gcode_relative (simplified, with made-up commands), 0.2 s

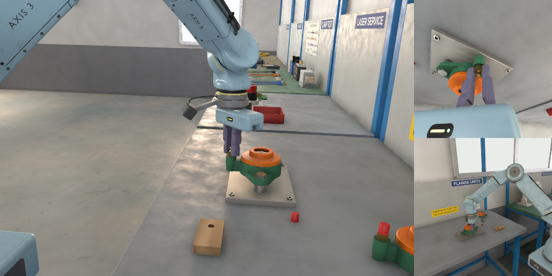R 393 -424 75, 0 -1 -100, 75 66 -1, 13. Camera -343 -457 313, 95 11 -28, 12 -99 2

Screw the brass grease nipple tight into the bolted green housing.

G91 G1 X1.4 Y-2.2 Z-0.1 A0.2 B-0.4 C-23.2 S9.2
